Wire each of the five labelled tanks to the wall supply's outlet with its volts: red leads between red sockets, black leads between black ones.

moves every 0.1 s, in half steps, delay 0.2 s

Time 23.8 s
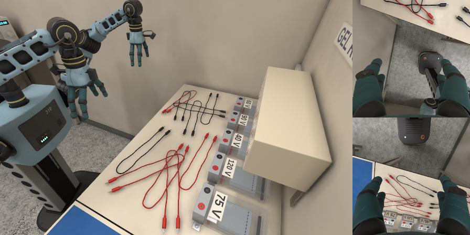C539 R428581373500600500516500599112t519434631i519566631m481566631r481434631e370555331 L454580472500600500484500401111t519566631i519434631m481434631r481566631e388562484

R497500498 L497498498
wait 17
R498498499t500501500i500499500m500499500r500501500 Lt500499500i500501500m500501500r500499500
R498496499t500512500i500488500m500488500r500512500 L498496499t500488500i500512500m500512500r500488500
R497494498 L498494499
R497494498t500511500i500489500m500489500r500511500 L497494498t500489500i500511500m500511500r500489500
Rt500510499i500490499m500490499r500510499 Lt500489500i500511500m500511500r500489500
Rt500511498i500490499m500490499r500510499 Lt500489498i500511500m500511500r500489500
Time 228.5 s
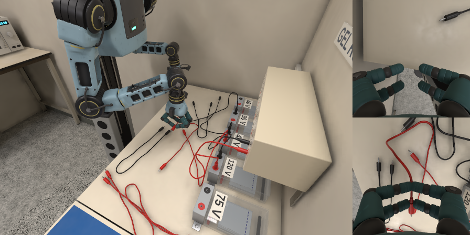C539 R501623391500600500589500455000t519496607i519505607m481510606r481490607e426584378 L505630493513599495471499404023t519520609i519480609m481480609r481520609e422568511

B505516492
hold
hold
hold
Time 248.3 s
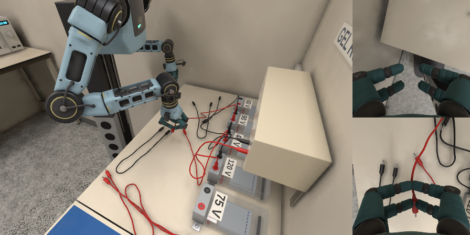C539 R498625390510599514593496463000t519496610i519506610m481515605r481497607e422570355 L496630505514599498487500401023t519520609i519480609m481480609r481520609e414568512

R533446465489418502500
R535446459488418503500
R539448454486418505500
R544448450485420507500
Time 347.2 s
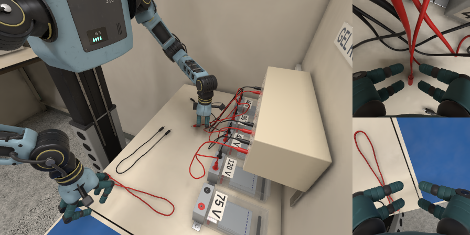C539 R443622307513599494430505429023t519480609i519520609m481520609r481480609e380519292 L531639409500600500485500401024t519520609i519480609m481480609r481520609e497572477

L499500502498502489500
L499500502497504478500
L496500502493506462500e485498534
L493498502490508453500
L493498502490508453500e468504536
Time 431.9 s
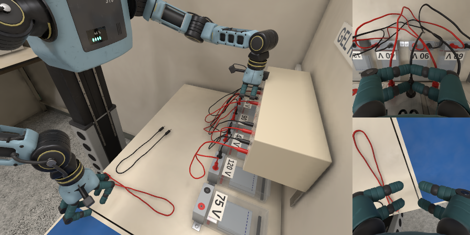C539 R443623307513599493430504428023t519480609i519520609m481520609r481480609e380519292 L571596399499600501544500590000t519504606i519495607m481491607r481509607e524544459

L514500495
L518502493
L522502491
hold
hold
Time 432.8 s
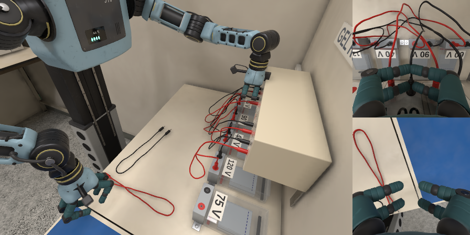C539 R442622307513599493431504428023t519480609i519520609m481520609r481480609e380520292 L573597399500600500544500590000t519504606i519495607m481491607r481509607e524543456

Lt500505499i500499496m500502496r500498496
L502498501t500515502i500487501m500491501r500510501
Lt500516503i500484502m500488502r500512502
Lt500514503i500484502m500487503r500513503
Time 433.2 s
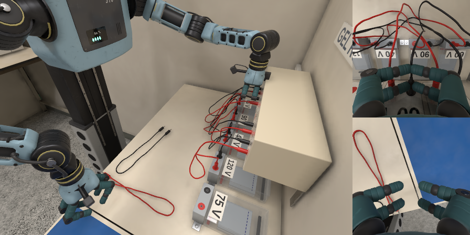C539 R443623307513599493430504428023t519480609i519520609m481520609r481480609e380520292 L573597399500600500544500590000t519506606i519493607m481490606r481510607e524544457

L498498503t500506501i500492502m500493502r500506502
Lt500501500i500498501m500498501
Lr500499500
R497498508 L496496505
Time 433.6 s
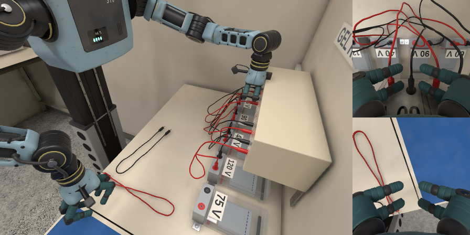C539 R443623307513599493430504428023t519480609i519520609m481520609r481480609e380519292 L574596398499600500544500590026t519521609i519478609m481479609r481521609e524544457

R496500529500492503500 L494480505i500501500
R493504557502480507500 L484460508499500502500
R489512589503464512500 L456448522496500502500e503494550
R488520608504452515500 L425448542492502507500
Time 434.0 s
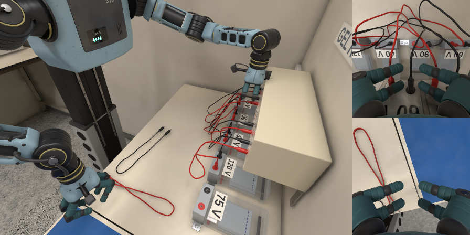C539 R443623309512599494432504427023t519480609i519520609m481520609r481480609e380520292 L573595399500600500544500590024t519521609i519480609m481479609r481520609e524543458

R486538617505448516500 L400472565485502511500
R487556609505450516500 L388500584478500516500
R490572585503466512500 L391530598474492518500
R493574554 L400548603471484519500
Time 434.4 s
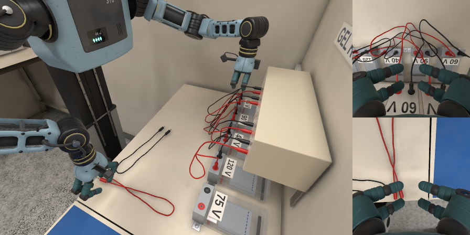C539 R440628326504600499454501411023t519480609i519520609m481520609r481480609e384529291 L560588405497600494544506589024t519520609i519480609m481479609r481520609e523544470

R495554526500494503500 L410560605473474517500
L415564606476464512500
L420566605486454505500
L424568603496448499500
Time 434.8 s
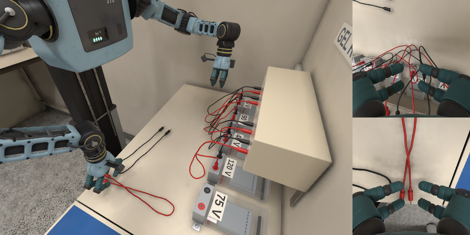C539 R439638335500600500464500407023t519480609i519520609m481520609r481480609e390543294 L545594420490597480536523590024t519520609i519480609m481479609r481520609e511545497

L429570600508446493500
R498500499 L433568597514448491500
L436568597524454488500
L439566597527462487500
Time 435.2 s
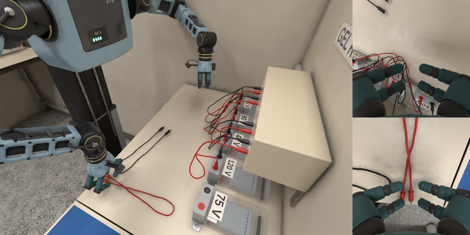C539 R439639336500600500465500406023t519480609i519520609m481520609r481480609e390543294 L532608440499597474505526596024t519520609i519480609m481479609r481520609e499529516

L446560587524470488500
L457548572519480491500
L473530547512488494500
L486514522
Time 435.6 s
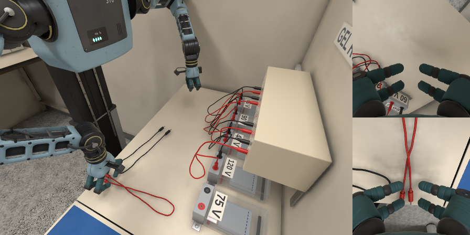C539 R439639336500600500465500407023t519480609i519520609m481520609r481480609e390543294 L522619456511599489485513598024t519520609i519480609m481479609r481520609e496518519

hold
L497500500
hold
hold
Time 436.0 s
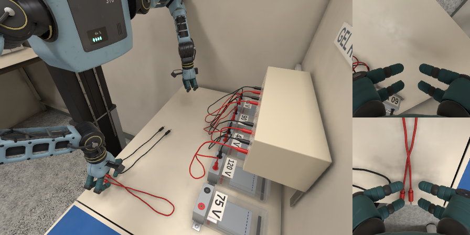C539 R439639336500600500465500407023t519480609i519520609m481520609r481480609e390543294 L520622460513599493482510598024t519520609i519480609m481479609r481520609e496517519

hold
hold
R497500500 L497500500
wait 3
R498500499 L495500504485494497500
R500500497 L492500504470486493500
L492500504460464493500
L493500500464442496500
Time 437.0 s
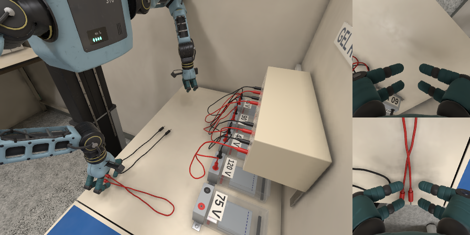C539 R439639336500600500465500407023t519480609i519520609m481520609r481480609e390543294 L520622460513599493482510598024t519520609i519480609m481479609r481520609e496517519

L497498498475424504500
L498498496487414511500
L502498497499412519500
L502500497507416525500
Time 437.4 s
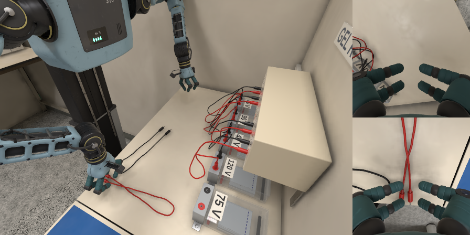C539 R439639335500600500465500406023t519480609i519520609m481520609r481480609e390543294 L519622460521595477455531584024t519520609i519480609m481479609r481520609e495511519

L503500500510428527500
L500500500509442524500
L499500502507464515500
hold
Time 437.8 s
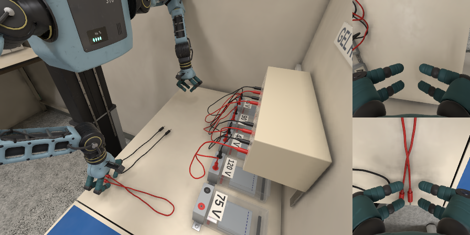C539 R439639335500600500465500407023t519480609i519520609m481520609r481480609e390543294 L519622460518598488417522552024t519520609i519480609m481479609r481520609e495516519

hold
hold
R496504492495500486500
R494508488491498476500
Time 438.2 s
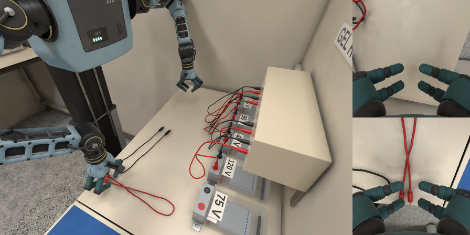C539 R439639335500600500465500407023t519480609i519520609m481520609r481480609e390543294 L520622460513599493409514538024t519520609i519480609m481479609r481520609e496518519

R494516488491498476500
R495522496
R498524503
R501522506
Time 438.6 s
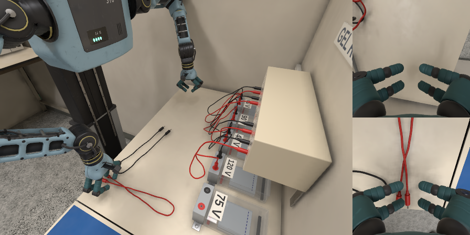C539 R439641334510599496465500406023t519480609i519520609m481520609r481480609e387542294 L520622460513599493409515539024t519520609i519480609m481479609r481520609e496518519

R503516510
R503514510
R502510511r500499501
R502508511
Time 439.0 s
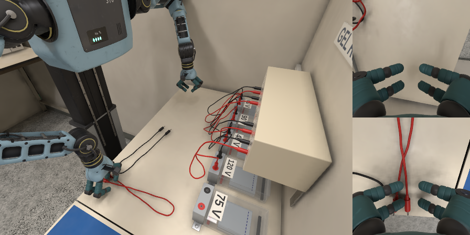C539 R439644334512599496465500406023t519480609i519520609m481520609r481481608e388544295 L519622460513599493409515539024t519520609i519480609m481479609r481520609e496518519

hold
R499506504
Rr500498502
hold
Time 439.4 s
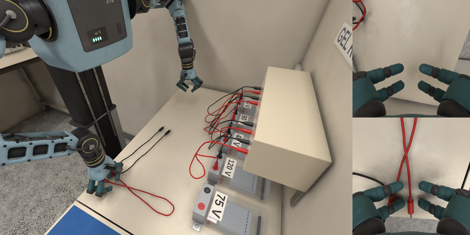C539 R440645336512599496465500406023t519480609i519520609m481520608r481481608e389546296 L519622460513599493409515539024t519520609i519480609m481479609r481520609e496518519

Rm500501502r500497503
R499504502
hold
Rt500505500i500495500m500497502r500503502
R499506502m500496501
R499510502t500505500r500504501
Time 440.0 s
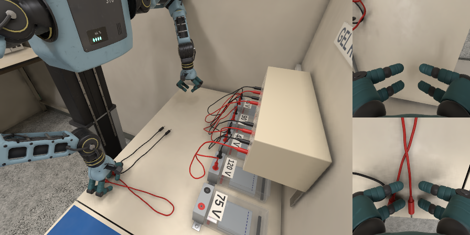C539 R440646336512599496465500406023t519480609i519520609m481520608r481481608e389546296 L519622460513599493409515539024t519520609i519480609m481479609r481520609e496518519

Rt500505500i500495500m500496501r500504501
Rt500505500i500495500m500496501r500504501
Rt500505500r500503502
Rt500505500i500495500m500499502r500503502
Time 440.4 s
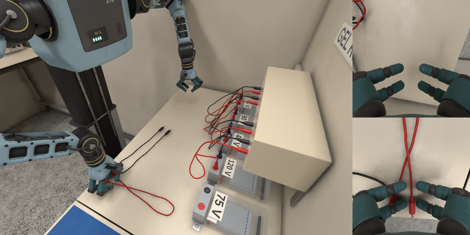C539 R440646336511599496465500406013t519486609i519515609m481515607r481486607e389546296 L519622460513599493409515539024t519520609i519480609m481479609r481520609e496518519

Rt500505500i500495500m500503502r500498502
Rt500505500i500495500r500497502
Rt500505500i500495500
Rt500505500i500495500
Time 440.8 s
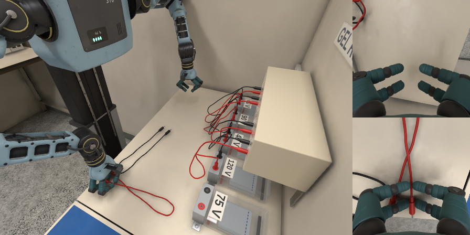C539 R440646336511599496465500406001t519492609i519509609m481513607r481489607e389547296 L519622460513599493409515539024t519520609i519480609m481479609r481520609e496518519

Rt500501499i500498499r500498503
Rt500508493i500488490m500492496r500508496
Rt500514486i500480479m500482487r500517487
Rt500518481i500476471m500477479r500522479
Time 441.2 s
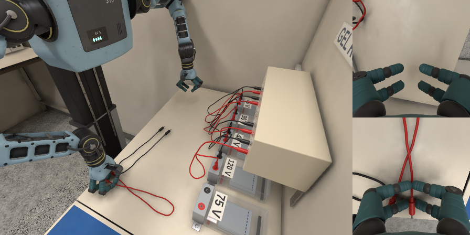C539 R440646336511599496465500406000t519494611i519508611m481514606r481488606e389547296 L519622460513599493409515539024t519520609i519480609m481479609r481520609e496518519

Rm500479480
Rt500516483i500477473m500480481r500520481
Ri500478474
hold
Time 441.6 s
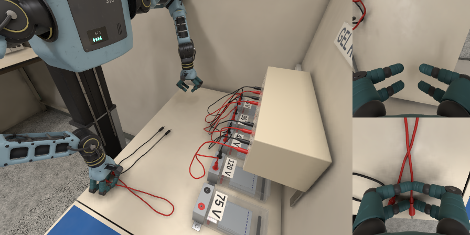C539 R440646336511599496465500406000t519496608i519506608m481511605r481491605e389547296 L519622460513599493409515539024t519520609i519480609m481479609r481520609e496518519

hold
R506472499499494494500
R516442499499484492500
R537418500498464486500
R554416505493444485500r500520480
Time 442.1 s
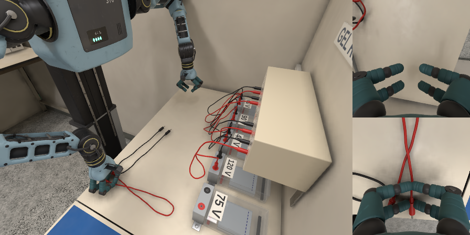C539 R440646336512599496466500406000t519496608i519506608m481511606r481491606e389546296 L519622460513599493409515539024t519520609i519480609m481479609r481520609e496518519

R565428510489426485500e515476486
R567442514486416485500e523488489
R561456518484412488500
R553466519483410490500
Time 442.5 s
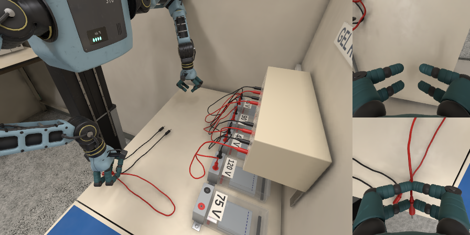C539 R448632337521598497493499400000t519496608i519506608m481511606r481491606e388540293 L519622460513599493409515539024t519520609i519480609m481479609r481520609e496518519

R543472519480410490500
R534476518480410490500
R528480516477410491500
R523484512476410492500
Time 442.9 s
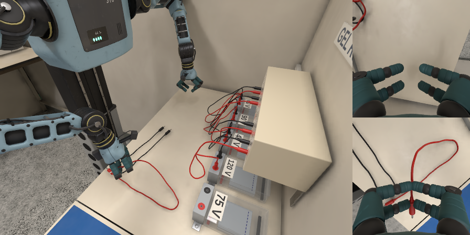C539 R458625340528596501544488411000t519496608i519506608m481511606r481491606e393540292 L520622460513599493409515539024t519520609i519480609m481479609r481520609e496518519

R518488509473410493500
R516488502473410493500
R514490498474410491500e512482491
R515490489474410488500
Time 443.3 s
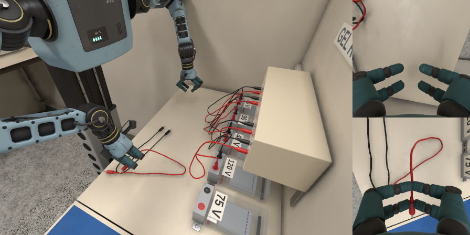C539 R463622342532595503582474449000t519496608i519506608m481511606r481491606e395541291 L519622460513599493409515539024t519520609i519480609m481479609r481520609e496518519

R520490483480412480500
R528486476487416473500
R541482471501426458500
R555476466515442446500
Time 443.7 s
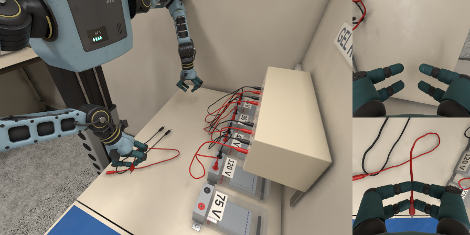C539 R466621341536593507593464502000t519496608i519506608m481511606r481491606e396537290 L520622460513599493409515539024t519520609i519480609m481479609r481520609e496518519

R569472466532470436500
R581468468546498434500
R583468472555520439500
R579468476562532446500
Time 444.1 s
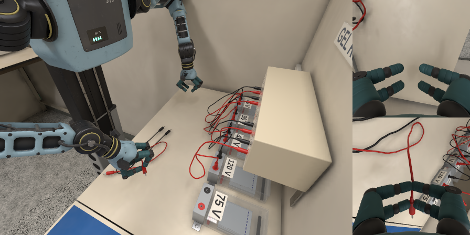C539 R476617337554580528574440530000t519496608i519506608m481511606r481491606e391531289 L519622460513599493409515539024t519520609i519480609m481479609r481520609e496518519

R572468476566540454500
R567466473570546459500
R562470469572548463500
R559472467574550467500
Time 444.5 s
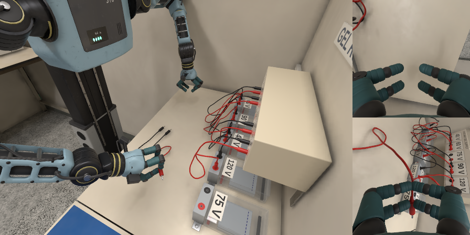C539 R491611333579546540552414496000t519496608i519506608m481511606r481491606e391538291 L520622460513599493409515539024t519520609i519480609m481479609r481520609e496518519

R556476464576548471500
R553478462578548475500
R548482458579546476500
R545486456579546476500e527560537
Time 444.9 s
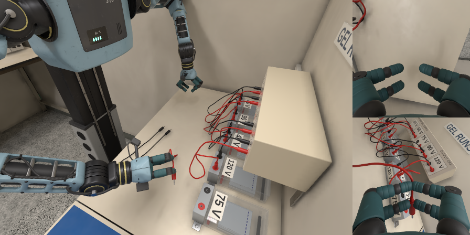C539 R502605328595514528527419448000t519496608i519506608m481511606r481491606e392549296 L519622460513599493409515539024t519520609i519480609m481479609r481520609e496518519

R543492452579544476500
R544500450579544476500
R546514447580540479500
R546526447575536483500
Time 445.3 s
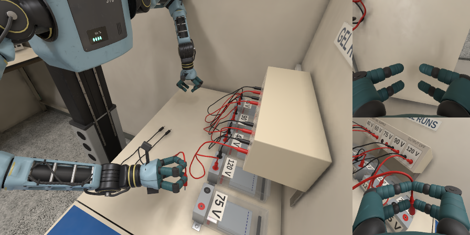C539 R509602320600495507503445417000t519496608i519506608m481511606r481491606e397559302 L519622460513599493409515539024t519520609i519480609m481479609r481520609e496518519

R543542455558528488500i500478475
R534548468540518492500
R520540483522510497500
R508522493
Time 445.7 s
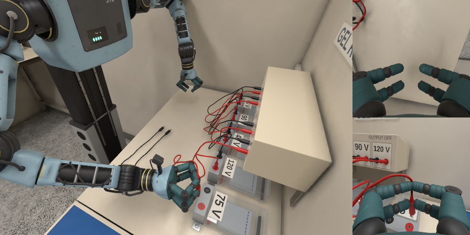C539 R519605309597486478477490403000t519496608i519506608m481511606r481491606e404568310 L520622460513599493409515539024t519520609i519480609m481479609r481520609e496518519

hold
hold
hold
hold
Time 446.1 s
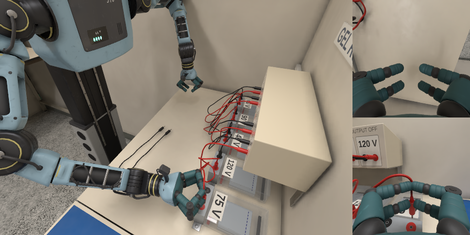C539 R521610307595487473473500404000t519496608i519506608m481511606r481491606e408571313 L520622460513599493409515539024t519520609i519480609m481479609r481520609e496518519

hold
hold
hold
hold
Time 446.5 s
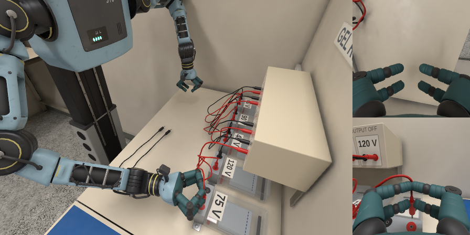C539 R521610307595487473473500404000t519496608i519506608m481511606r481491606e408571313 L520622460513599493409515539024t519520609i519480609m481479609r481520609e496518519

hold
hold
hold
R499510502505500504500
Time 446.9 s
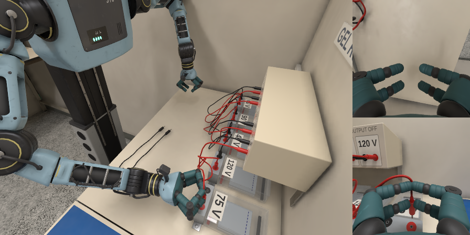C539 R521610307595487473473500404000t519496608i519506608m481511606r481491606e408571313 L519622460513599493409515539024t519520609i519480609m481479609r481520609e496518519

R499520502508500509500
R499528502
R497528500
R497524500
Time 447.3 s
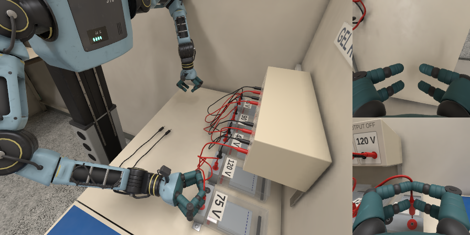C539 R522612307596491472473502404000t519496608i519506608m481511606r481491606e408571314 L520622460513599493409515539024t519520609i519480609m481479609r481520609e496518519

R497518500
hold
R497506500
hold
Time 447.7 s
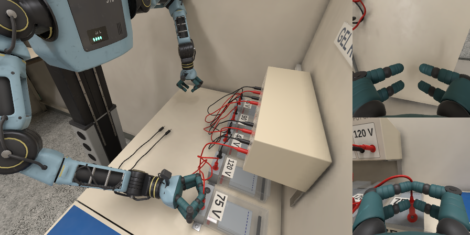C539 R521616307596492472473502404000t519496608i519506608m481511606r481491606e410572315 L519622460513599493409515539024t519520609i519480609m481479609r481520609e496518519

hold
hold
hold
R497508500
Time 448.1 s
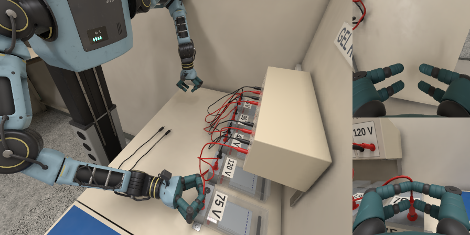C539 R522617307596492472473502404000t519496608i519506608m481511606r481491606e410572315 L520622460513599493409515539024t519520609i519480609m481479609r481520609e496518519

R500516500
R500524500
R500528500
R498528499
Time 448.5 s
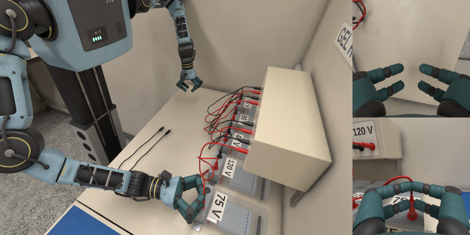C539 R522617307596492472472502404000t519496608i519506608m481511606r481491606e411573316 L519622460513599493409515539024t519520609i519480609m481479609r481520609e496518519

hold
hold
hold
hold
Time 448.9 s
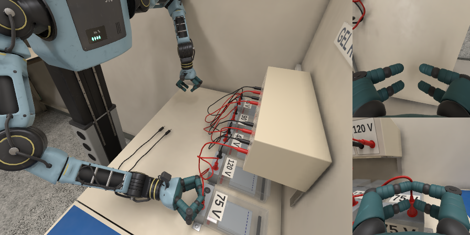C539 R521619308596491472472502404000t519495608i519506608m481511606r481491606e412573317 L519622460513599493409515539024t519520609i519480609m481479609r481520609e496518519

R501510498t500514485i500479477m500481482r500518482 L504500495502500501500
R498502499t500505493i500490489m500489492r500510492
Rt500491499i500506499m500503501r500496501
Rt500485501i500514501m500509503r500489503
R500502500t500484502i500516502m500510503r500488503
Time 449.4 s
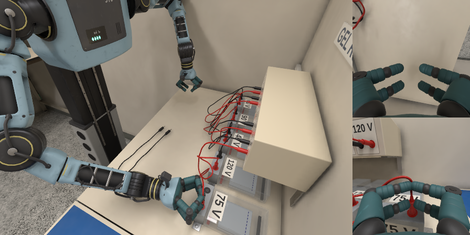C539 R521619308596492473473502404000t519495608i519506608m481511606r481491606e412573316 L519622460513599493409514539024t519520609i519480609m481479609r481520609e496519519

Rt500490502i500512503m500509503r500489503
Rt500497500i500505501m500504501r500496501
Rm500501500
Rm500499500r500501500
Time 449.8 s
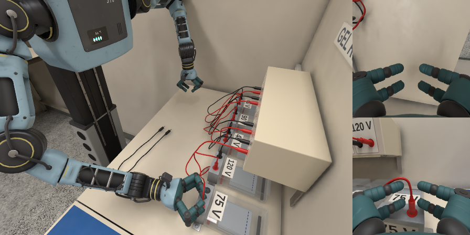C539 R522619307596492473473502404023t519479609i519519609m481520609r481480609e411573316 L520623460512599494409514539024t519520609i519480609m481479609r481520609e496519519

R496498499r500501500
hold
R496500499
hold
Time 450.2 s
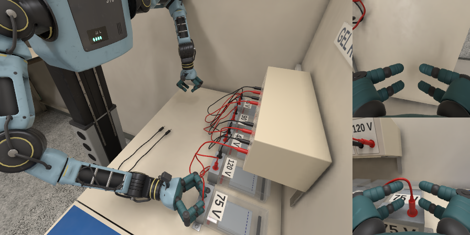C539 R521619307596492472473502404025t519479609i519520609m481521609r481479609e411573316 L519622460513599494409514539024t519520609i519480609m481479609r481520609e496518519

hold
hold
R475496507500496503500e482490484 L494498501484498495500
R451494513499492504500e459480472 L491496498466492492500
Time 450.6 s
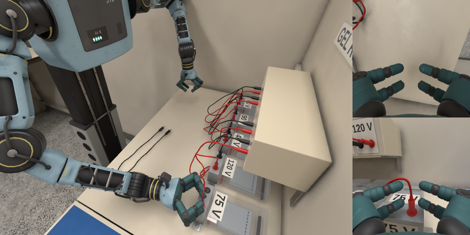C539 R521619307596492472473502404025t519479609i519520609m481520609r481480609e411573316 L520622460513599494409514539024t519520609i519480609m481479609r481520609e496518519

R418484524495482511500 L490492497459468492500
R398472534487474515500 L491492496461444496500
R401456544472464521500 L495494496472424504500
R418448554458456526500 L502496497485414511500
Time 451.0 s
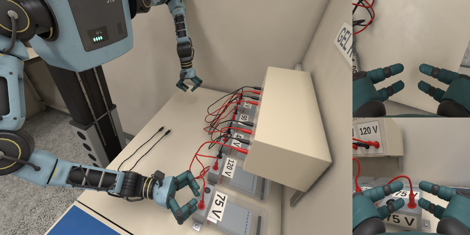C539 R515618309597495476476501403025t519479609i519520609m481520609r481480609e405570312 L519622459517597481408522531024t519520609i519480609m481479609r481520609e495512520

R443452567447448528500 L507500500500410520500
R461462580443444527500 L508502503508412526500
R474476590441442523500 L505504504513426527500
R480486595439442519500 L500504503512440524500
